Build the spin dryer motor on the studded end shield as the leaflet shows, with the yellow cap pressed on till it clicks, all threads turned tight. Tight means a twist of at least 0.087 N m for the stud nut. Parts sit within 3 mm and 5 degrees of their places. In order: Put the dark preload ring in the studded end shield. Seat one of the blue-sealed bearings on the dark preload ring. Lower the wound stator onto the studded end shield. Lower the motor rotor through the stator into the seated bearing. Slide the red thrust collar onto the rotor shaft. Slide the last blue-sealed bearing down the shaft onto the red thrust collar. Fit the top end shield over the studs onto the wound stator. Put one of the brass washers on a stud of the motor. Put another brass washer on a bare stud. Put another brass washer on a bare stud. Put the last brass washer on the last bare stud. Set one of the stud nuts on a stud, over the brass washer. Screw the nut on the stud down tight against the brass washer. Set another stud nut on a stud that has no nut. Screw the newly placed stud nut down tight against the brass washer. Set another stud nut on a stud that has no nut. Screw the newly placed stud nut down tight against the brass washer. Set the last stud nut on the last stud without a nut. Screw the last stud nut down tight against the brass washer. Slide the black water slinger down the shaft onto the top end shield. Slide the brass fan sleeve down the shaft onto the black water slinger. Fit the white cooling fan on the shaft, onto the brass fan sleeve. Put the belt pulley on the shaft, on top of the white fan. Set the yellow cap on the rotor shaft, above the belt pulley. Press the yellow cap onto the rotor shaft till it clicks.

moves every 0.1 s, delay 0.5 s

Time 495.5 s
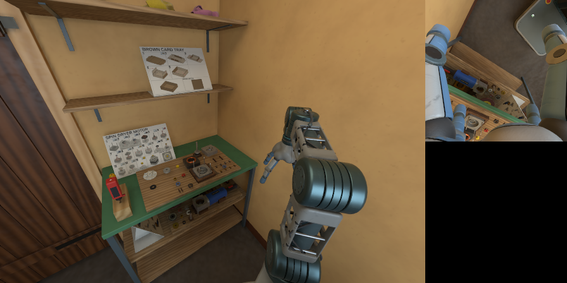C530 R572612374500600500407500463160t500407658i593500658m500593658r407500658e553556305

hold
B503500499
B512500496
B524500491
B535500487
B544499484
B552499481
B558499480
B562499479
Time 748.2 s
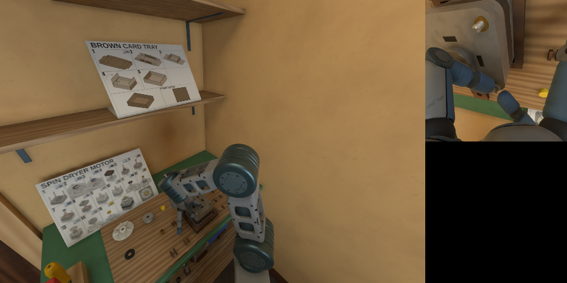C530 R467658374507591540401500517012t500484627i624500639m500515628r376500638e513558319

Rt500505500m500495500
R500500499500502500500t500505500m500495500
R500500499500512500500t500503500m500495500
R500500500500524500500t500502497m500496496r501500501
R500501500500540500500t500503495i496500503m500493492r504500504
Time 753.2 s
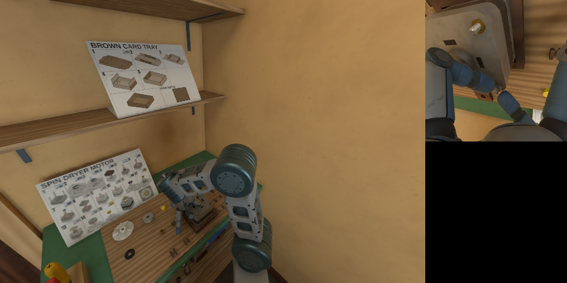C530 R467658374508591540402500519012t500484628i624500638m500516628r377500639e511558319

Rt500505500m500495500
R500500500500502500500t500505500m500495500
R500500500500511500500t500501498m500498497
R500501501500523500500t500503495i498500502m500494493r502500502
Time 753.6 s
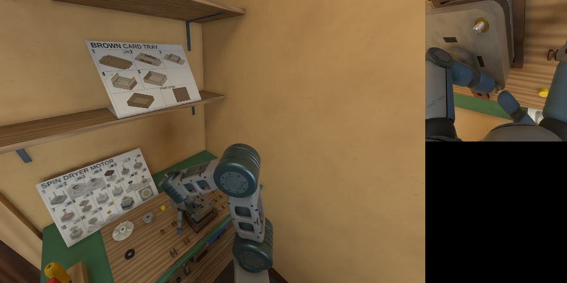C530 R467658374507591540401500517011t500485628i624500638m500515628r377500639e513558319

R500501501500539500500t500505493i494500505m500491489r506500505
R501500500500552500500i493500506m500490490r507500506
R501500500500558500500i493500506r507500506
R501500500500559500500i493500505r507500505e466518522
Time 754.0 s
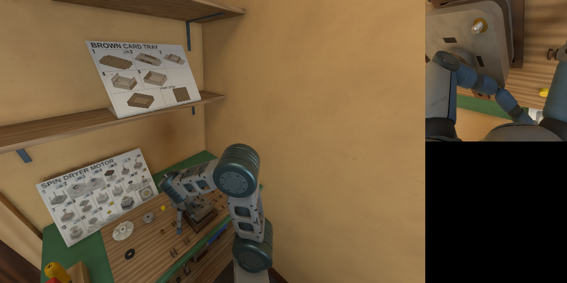C530 R467658374507591540402500519002t500490629i624500638m500511630r377500639e512558319

R501500499500559500500i493500505r507500505
R501500499500557500500i493500505r507500505
R500500499500549500500i493500505r507500505
R500500500500541500500i493500505r507500505e509511519
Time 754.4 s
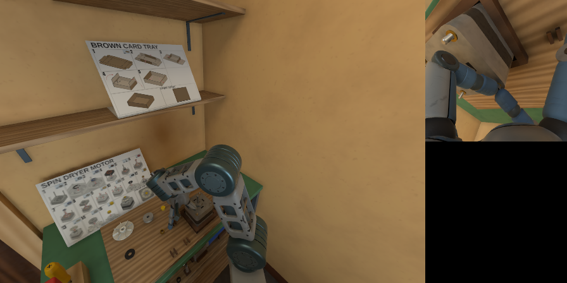C530 R468658373527591530426500567002t500490628i619500642m500511628r381500642e500561323

R500500500500536501500
R501500500500534501500i499500501r501500500
R502500500500533501500i503500498r497500498e521496517
R501500500500533501500
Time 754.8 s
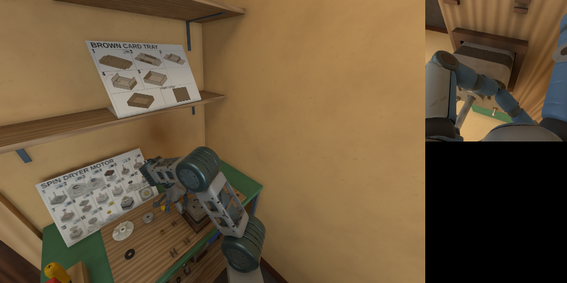C530 R468658372541591498506500600002t500490627i612500648m500511628r388500648e489568332

R501499500499534501500r502500501
R501499500499540502500r502500501
R501500499500546502500
R500500499500536502500r502500501
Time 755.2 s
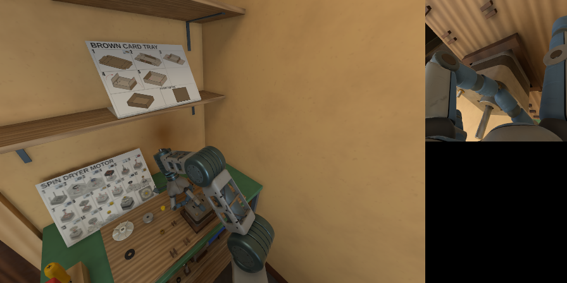C530 R468658371533591477559499580002t500490627i605500653m500511628r395500653e494572341

R500499499499517501500r503500502
hold
hold
Rm500491492r500500499
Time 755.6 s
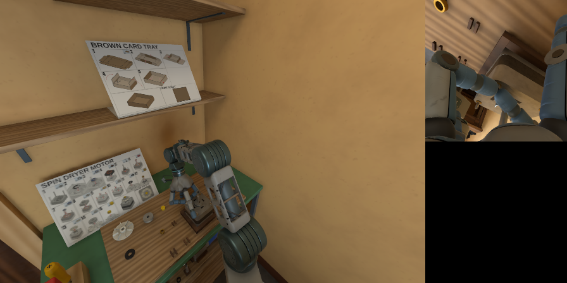C530 R468658371517591463592499539001t500490627i609500651m500511628r394500652e498568345

R501500499500499501500t500503498m500496496r499500500
R501500499500496501500t500499500m500501500
R501499498500481500500t500497500m500503500
R501499498500465500500t500495500m500505500
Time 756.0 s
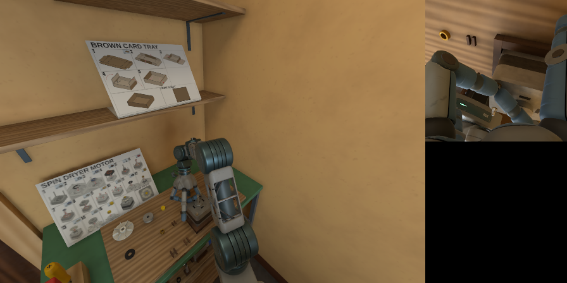C530 R467658371503591459600499506001t500490627i609500651m500510628r397500654e499566345

R501499499500458500500
R501499499501458500500i503500498r496500498
R501499499501459500500i507500495r495500497e491504485
R501499499501459500500r488500491
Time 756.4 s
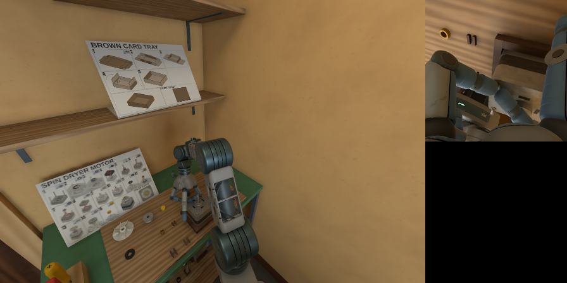C530 R467658371505591460599500512002t500489628i609500651m500510627r396500653e499566345

R500499499501458500500i506500495
R501500500501456499500i506500495r486500489
R501500501501449499500i507500494
R499500501501442499500i508500493r495500495
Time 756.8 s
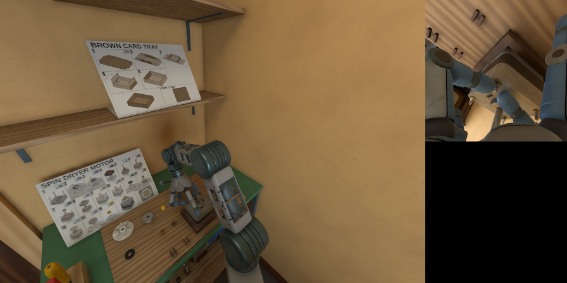C530 R469658371527591469575500566011t500485628i610500650m500515628r395500653e497569343

R499500501502440499500r496500496
R499500501502440499500
R497501501501440499500
R497501500501448500500
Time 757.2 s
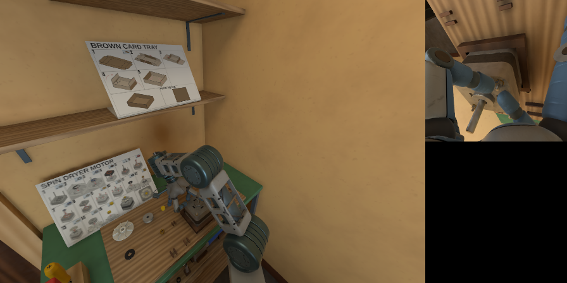C530 R469658372539592491520501598012t500485628i617500644m500515628r382500643e491569336

R499500499501471500500
R499500499500491500500
hold
R500500500
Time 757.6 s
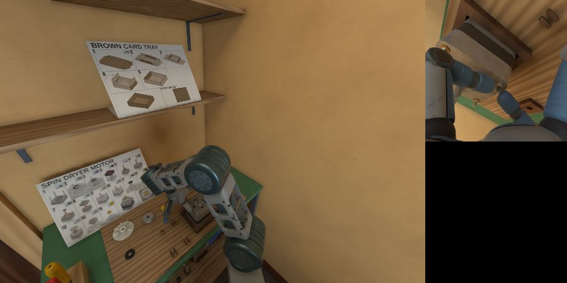C530 R469658373531592526436500577012t500485628i624500638m500515628r377500639e496563325

R501499500500508500500
R500500500500529500500
R499500500500541500500
R499501500500528500500
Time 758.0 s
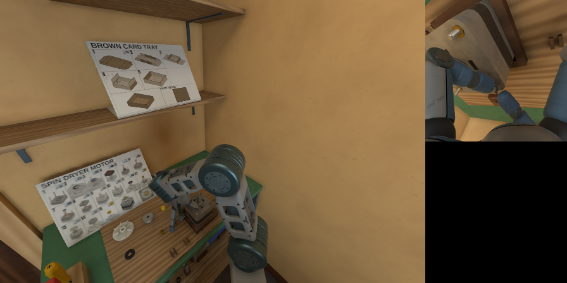C530 R468658373520591536412500548012t500485628i624500638m500515628r376500638e505559321

R501500500
hold
hold
R500500500500500500500t500505500m500495500
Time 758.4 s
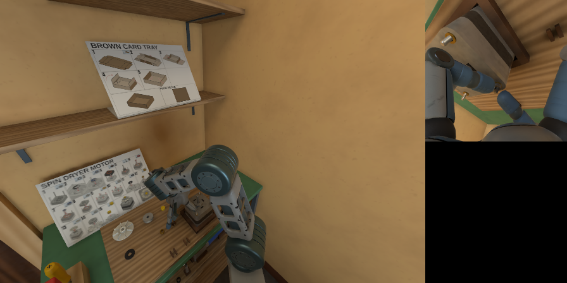C530 R468658373526591531423500564012t500485628i624500638m500515628r376500638e500561322

hold
Rt500505500m500495500
R500500500500502500500t500505500m500495500
R500500500500510500500t500505500m500500499
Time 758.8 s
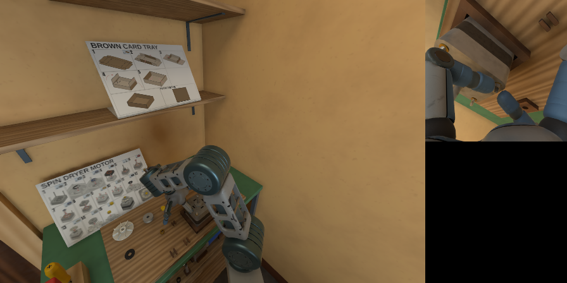C530 R468658373533591524441500581012t500485628i624500638m500515628r376500638e495562324

R501500500500521500500t500504495i497500502m500493492r502500502
R500501500500537500500t500508489i493500506m500485483r505500504
R500501500500549500500t500512483m500478473r507500506e483516521
R500500500500554500500i493500505r507500505
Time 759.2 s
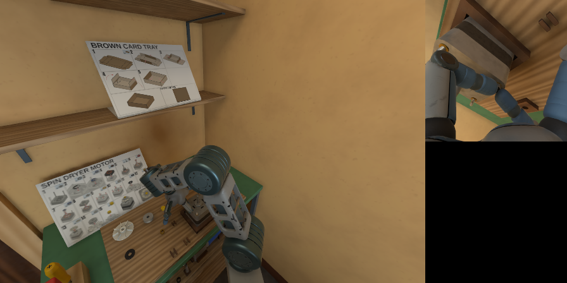C530 R468658373533591524441500581002t500490628i624500638m500511628r376500638e496562324

R500500500500551500500t500514484i493500505r507500505
R501500500500532500500i493500505r507500505
Ri493500505m500479475r507500505
R501500500500501501500i493500505r507500504
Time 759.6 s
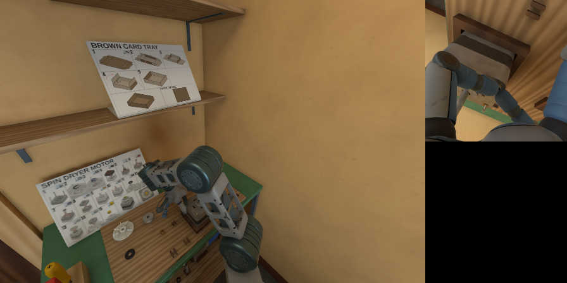C530 R468658372540591508480500598001t500491628i620500641m500511628r379500640e491564328

Ri493500504r507500504
Ri493500504r507500504
Ri492500504r504500503
Ri493500504r504500502
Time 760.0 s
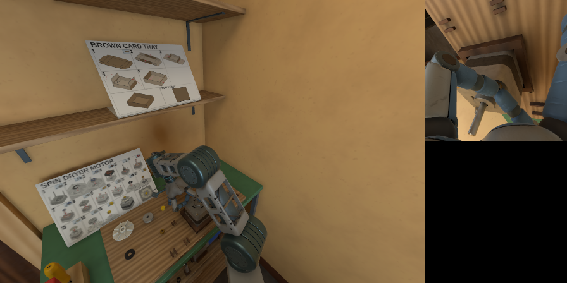C530 R468658371538591485538499592001t500490627i612500647m500511628r387500646e489570336

Ri494500503r504500503
Rr505500503
R501500500500502500500
R500500500500514500500r504500502
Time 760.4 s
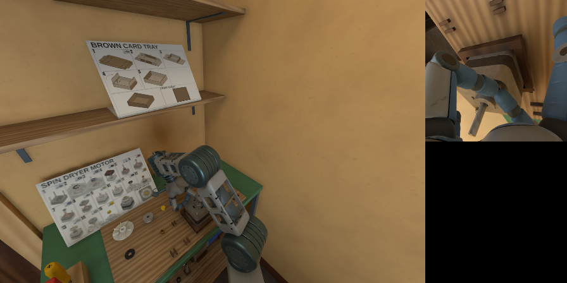C530 R468658372538591485538500593001t500490627i604500652m500511628r395500651e490569337

R500500500500527500500
R500500500500534501500
R501500500500537501500
R501500500499538501500
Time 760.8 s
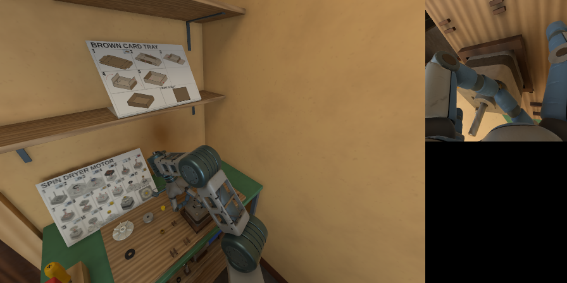C530 R468658372538591485538500592001t500490627i598500655m500511628r400500654e490569337

R501500500499536501500
R501500499500527501500
R501500499500518501500
R501500499499514501500
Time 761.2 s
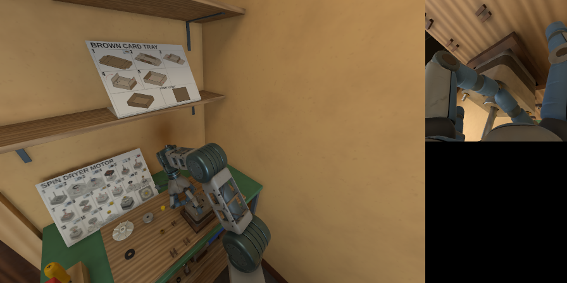C530 R468658371529591472571499570001t500490627i598500656m500511628r402500656e494570341

R501500499499513500500
R501500499500513500500
R501500499500512500500
R501500499500508500500
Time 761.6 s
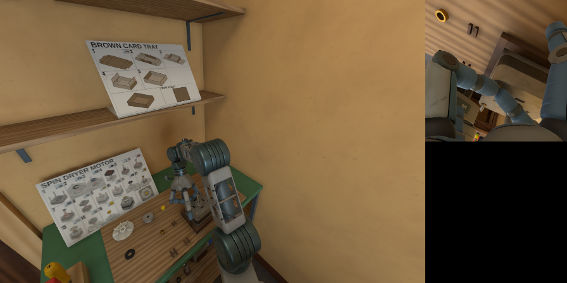C530 R467658371513592462595499532001t500490627i598500656m500511628r402500656e497567344

hold
hold
R500500500500500500500
hold
